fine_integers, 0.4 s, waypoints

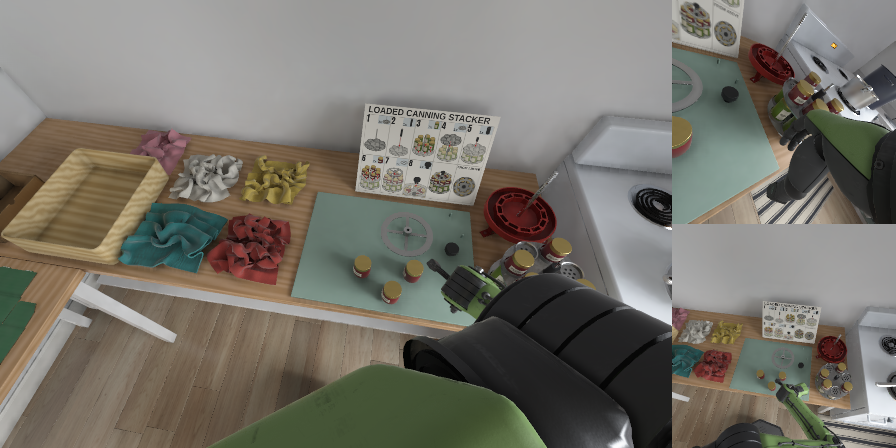R 205 -431 133, -9 5 -99, 4 -100 -6, 60, tips 15 9 124, 24 85 126, 6 85 126, -10 40 66. Base. Head -25 57. Camera 113 -30 883, 49 -23 -84, -42 -91 0
20517,-43099,13316,-30820,-688,1373,6019,1464,936,12439,2381,8457,12556,586,8453,12555,-999,3999,6566,0,0,0,-4366,9964

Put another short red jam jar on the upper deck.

19553,-40674,12402,-30310,-740,1823,5964,1478,932,12438,2379,8476,12556,580,8392,12561,-997,3998,6575,5,0,-12,-4278,9842
